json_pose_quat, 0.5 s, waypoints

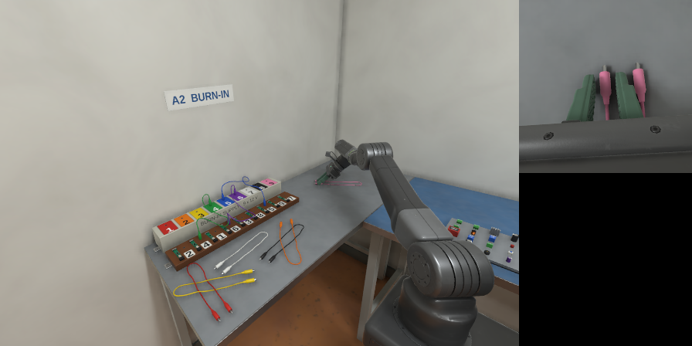R 735 -441 819, 55 44 -71, 62 -78 0, 22. Base. Camera 4 563 1406, 72 -57 -39, -64 -76 -7
{"arm": {"position": [0.735, -0.441, 0.819], "rotation": [0.126, -0.872, -0.305, -0.361], "gripper": 0.022}, "base": [0.000, 0.000, 0.000]}

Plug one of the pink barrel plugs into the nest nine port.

{"arm": {"position": [0.735, -0.441, 0.814], "gripper": 0.000}}
